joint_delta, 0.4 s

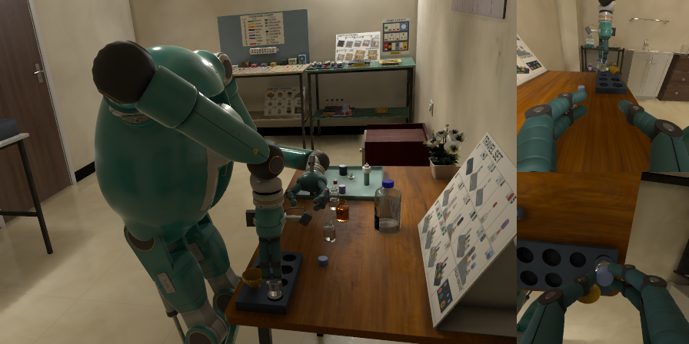R joints 105 83 -124 120 87 -50 131, 367 -338 86, -1 -1 -100, 21 -98 1, 13, tips 0 -15 145, 12 15 146, -12 15 146. L joints 16 27 -22 100 104 -60 9, 355 10 80, 3 -99 -16, -100 -3 0, 44, tips 0 31 145, 12 -31 147, -12 -30 146. Torso joints 472. Base. Camera 627 -1092 587, -32 88 -34, 95 31 -8

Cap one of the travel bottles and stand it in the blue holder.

R488490500493491510506487t500525487i500480491m500478490 L500500500500500500500501t500501500i500499500m500500500 B500500500
